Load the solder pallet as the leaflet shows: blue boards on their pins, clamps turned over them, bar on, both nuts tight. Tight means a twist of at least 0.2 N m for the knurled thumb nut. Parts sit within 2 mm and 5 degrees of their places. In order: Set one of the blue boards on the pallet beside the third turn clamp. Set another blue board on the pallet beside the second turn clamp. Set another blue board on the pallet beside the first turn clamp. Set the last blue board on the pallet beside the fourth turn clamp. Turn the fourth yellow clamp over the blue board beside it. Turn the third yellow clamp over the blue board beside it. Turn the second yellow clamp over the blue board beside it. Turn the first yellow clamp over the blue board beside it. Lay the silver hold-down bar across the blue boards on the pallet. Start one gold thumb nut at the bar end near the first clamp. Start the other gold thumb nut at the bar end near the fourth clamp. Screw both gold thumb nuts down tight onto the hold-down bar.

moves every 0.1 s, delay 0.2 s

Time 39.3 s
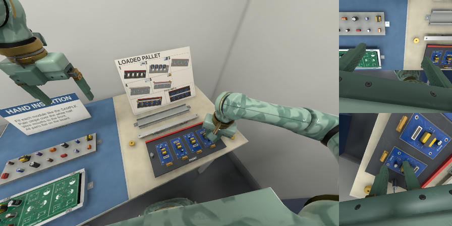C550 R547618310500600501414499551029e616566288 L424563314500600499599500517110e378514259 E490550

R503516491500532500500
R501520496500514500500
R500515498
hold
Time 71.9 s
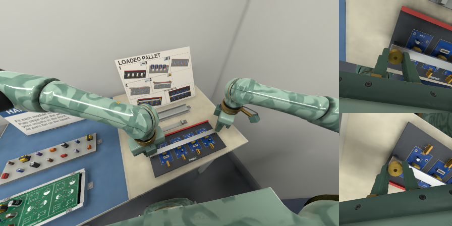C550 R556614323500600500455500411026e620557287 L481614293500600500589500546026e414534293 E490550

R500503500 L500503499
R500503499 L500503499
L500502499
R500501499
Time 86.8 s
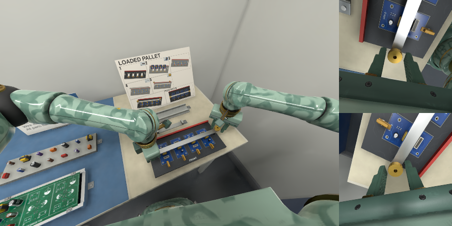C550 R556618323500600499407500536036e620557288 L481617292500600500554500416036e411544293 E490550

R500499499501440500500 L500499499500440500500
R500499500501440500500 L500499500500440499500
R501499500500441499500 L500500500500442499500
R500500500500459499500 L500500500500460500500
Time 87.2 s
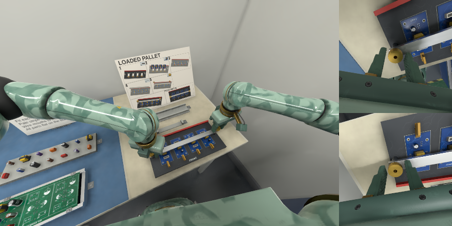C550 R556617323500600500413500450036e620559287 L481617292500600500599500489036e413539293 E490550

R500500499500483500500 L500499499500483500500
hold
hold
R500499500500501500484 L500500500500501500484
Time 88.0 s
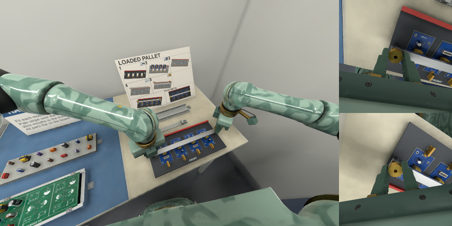C550 R557617323500600500455500411025e620560287 L481617292500600500589500545026e414535294 E490550

R500500500500520500504 L500500499500520500490
R500500500500543500500 L500500499500544500500e497511499
R500500500500557500500 L500500499500557500500
R500500500501560500500 L500500499500560501500
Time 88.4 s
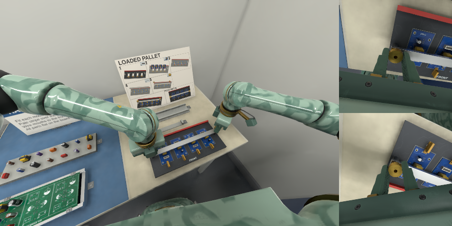C550 R557617323500600500438500422024e620560287 L481617292500600500596500526026e414535294 E490550

R500500500501560501500 L500500499500560501500e496515498
R500500500501560501500 L501500499500560501500
R500500500500561500500 L501500499500561501500
R500500500500561500500 L501500499499561501500
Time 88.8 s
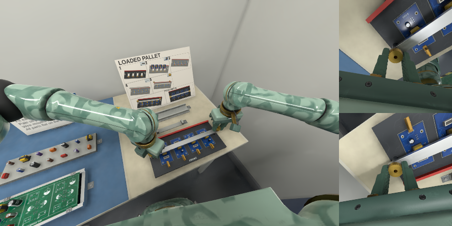C550 R557617323500600500400500498024e620558287 L481617292501600500582500443026e412541293 E490550

R500500500500560500500 L501500499499560501500
R500500500501560501500 L501500499500560500500
R500500500501560501500 L501500499500561500500e497516497
R500500500500560500500 L501500499500561500500
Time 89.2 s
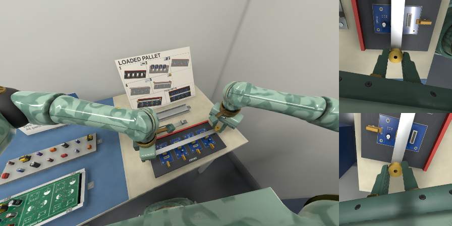C550 R556617323500600500436500576024e620556288 L481617293500600500507500400026e411546292 E490550

R501500500500560500500 L501500499500560500500
R501500500500560500500e501493501 L501500499500560500500
R501500500500560500500 L501500498499561500500
R501500499501561501500 L500500498499561501500e499516496
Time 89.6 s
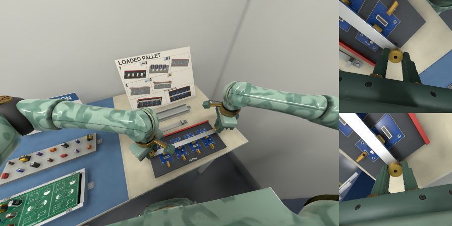C550 R556617323500600500507500600024e620555288 L481617293500600500435500424026e410552291 E490550

R500500499501561501500 L500500498500560501500
R500500499500560500500 L500500498500560500500
R500500499500560500500 L500500498499561500500
R500500499500560501500 L500500498499561501500
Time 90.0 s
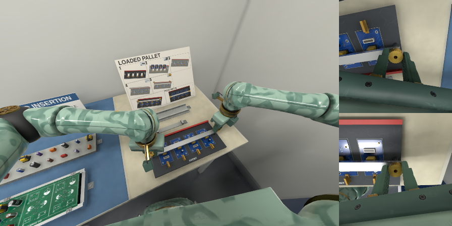C550 R556618323500600500588500547024e620553288 L481617293500600501401500514026e410558289 E490550

R500500499500560501500 L500500499500560501500e501515495
R500500499500560501500 L500500499500560500500
R500500499500560501500 L500500499500561500500
R499500499500559501500 L499500499500559500500
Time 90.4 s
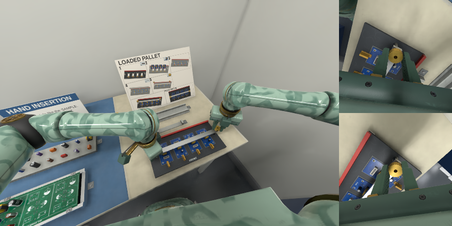C550 R557618323500600500592500461024e620552289 L481617293500600500448500586026e410563288 E490550

R499500499501541501500 L499500499500540500500
R499500499501517500500 L499500499500517500500
hold
hold
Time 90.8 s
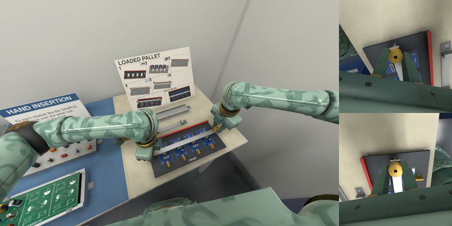C550 R556618323500600500546500411024e620551290 L481617293500600500515500599026e410568286 E490550

R499500499500499500512 L499500499500499500510
hold
R500499500500498500500 L500500500500498500500
R500499500500480500500 L501500500500480500500e501498502
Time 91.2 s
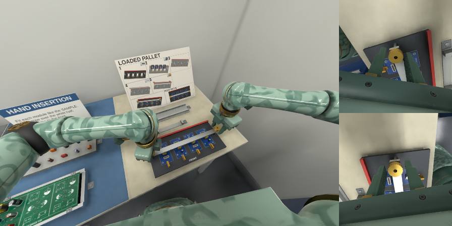C550 R556618323500600500546499411036e620551290 L481617293500600500516500599036e410568286 E490550

R500499500500457500500 L500500500500456500500
R500500500500443500500 L500499499500443500500
R500500499500440500500 L500499499500440500500e500487505
R500500499500439500500 L500499499500440500500
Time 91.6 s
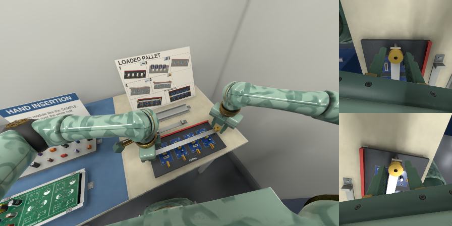C550 R556618323500600500570500429036e620551290 L481617293500600500485500599036e410567286 E490550

R500500499500439500500 L500499500500440500500
R500499500500440500500 L500499500500440500500
R500499500500440499500 L500500500500439500500e500489503
R500499500500440499500 L500500499500439500500
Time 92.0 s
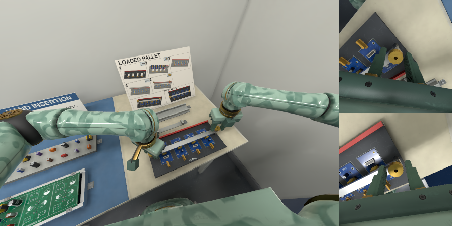C550 R556618323500600500598500521036e620553289 L481617293500600500409500541036e410560289 E490550

R500500500500440500500 L499500499500440500500
R500500499500440500500 L500499500500440500500
R500500499500440500500 L500499500500440500500
R500500500500440500500e500500500 L500499499500440500500e501490503
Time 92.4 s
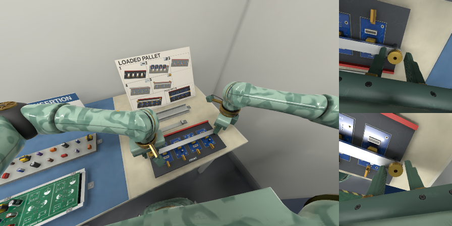C550 R556618323500600500545500589036e620554288 L481618292500600500411500455036e410555290 E490550

R500499500500439499500 L500499499500440500500
R500499500500440499500 L500500499500440500500
R500500499500440500500 L500500499500440500500
R501500499500440500500 L500499499500440500500e502489502
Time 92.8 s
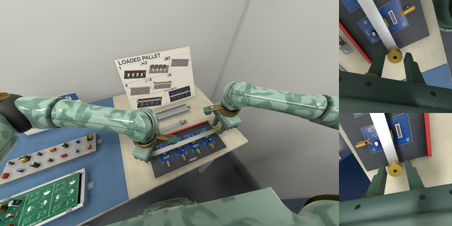C550 R556617323500600500459500591036e620555288 L481617292500600500479500402036e410550291 E490550

R500499500500440500500 L500499500500440500500
R500499500500440500500 L500500500500440499500
R500500500500439500500 L500500500501439499500
R500500499500439500500 L500499499500440500500
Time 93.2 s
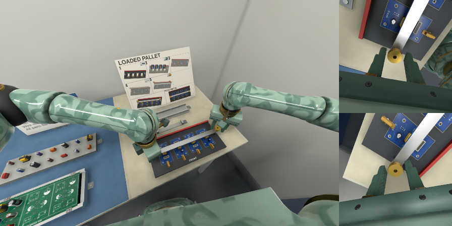C550 R556618323500600499403500526036e620557288 L481617292500600500563500422036e411544293 E490550

R500499499500440500500 L500499499500440500500e504490502
R500499500501440500500 L500499500500440500500
R500500500500441500500 L500500500500441499500
R500500499500460500500 L500499500501460499500
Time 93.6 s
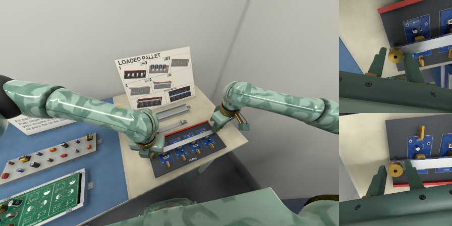C550 R556617323500600500419500441036e620558287 L481617292500600500600500500036e413539293 E490550

R500500499500483500500 L500499499500483500500
hold
hold
R500499500500501500483 L500500500500501500484
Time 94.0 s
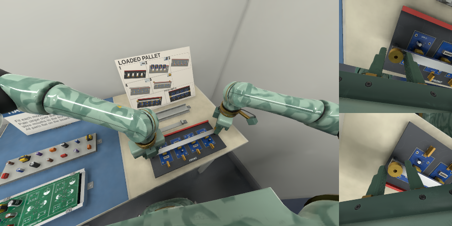C550 R556617323500600500456500410036e620560287 L481617292500600500589500546036e414535294 E490550

hold
L500500499
hold
R500500500500502500500 L500500499500502500492
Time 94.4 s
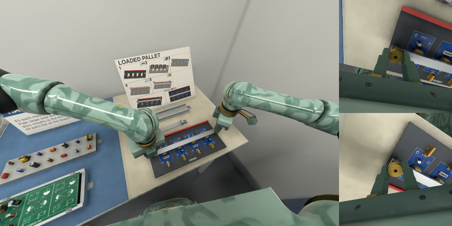C550 R556617323500600500455500411025e620559287 L481617292500600500589500546026e414535294 E490550

R500500500500520500492 L500500499500520500500
R500500500500543500500 L500500499500543500500
R500500500500557500500 L500500500500556500504e494514498
R500500500501560500500 L500500500500560500500
R500500500501560500500 L500500500500560500500
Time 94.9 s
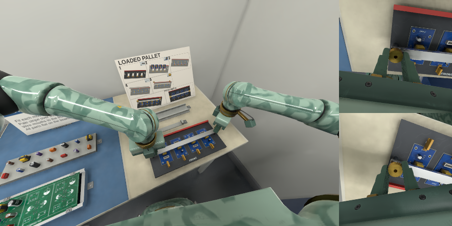C550 R556617323500600500438500422025e620559287 L481617292500600500596500526025e414537294 E490550

R500500500500560500500 L501500500500560501500
R500500500500560501500 L501500500500561501500e498514498
R500500500500560501500 L501500500500561500500
R500500500500561500500 L501500499500560500500
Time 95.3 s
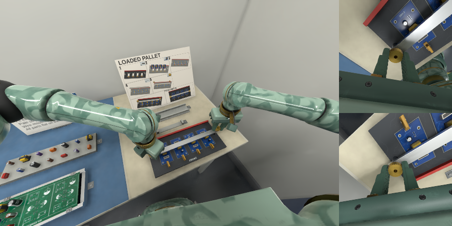C550 R557618323500600500400500509025e620557288 L481617292500600500575500434025e412542293 E490550

R500500500500561500500 L501500499500560500500
R500500500501560500500 L501500499500560500500
R500500500501560500500 L501500499500560501500e499515498
R500500500501560501500 L501500498500560501500
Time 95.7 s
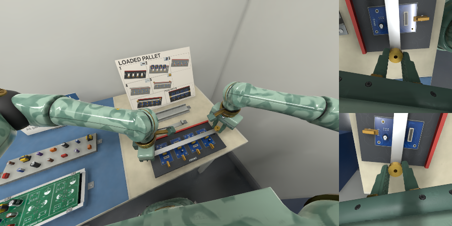C550 R556618323500600499445500583025e620556288 L481617293500600500496500400025e410548292 E490550

R500500500501560501500 L501500498500561500500
R500500500500560500500 L501500498499561500500
R500500500500561500500 L501500498499560500500
R500500500500561500500 L501500498499560500500e500515496
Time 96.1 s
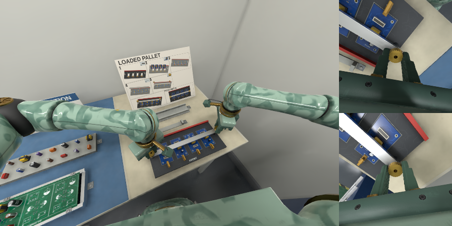C550 R556618323500600500518500598025e620554288 L481617293500600500427500432025e410553290 E490550

R500500500501560501500 L500500498499560501500
R500500500501560500500 L500500498499560501500
R500500500500560500500 L500500498499560501500
R500500500500560501500 L499500498500561500500e500516494
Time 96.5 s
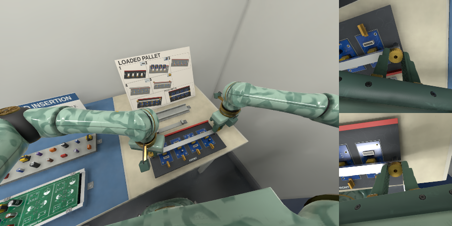C550 R556618323500600500593500537025e620553289 L481617293500600500403500525025e409559289 E490550

R500500500501560501500 L499500498500561500500
R500500500501560500500 L499500499500560501500
R500500499500559500500 L499500499500558501500e502514495
R500500500500541500500 L499500499500540501500
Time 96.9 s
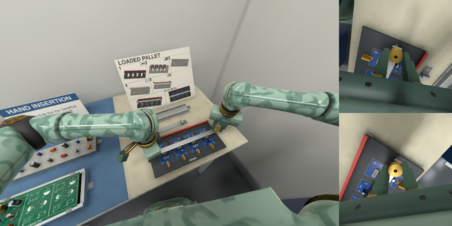C550 R556618323500600500587500451025e620552289 L481617293500600501459500591025e409565287 E490550

R500500500500517500500 L499500499500517500500
hold
hold
R500500500500500500511 L499500500500500500512
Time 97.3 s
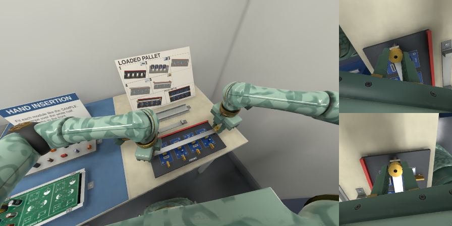C550 R556618323500600500546500411025e620551289 L481617293500600501515499599025e410569286 E490550

hold
hold
R500499499
R500499499500498500500 L500500499500498500500
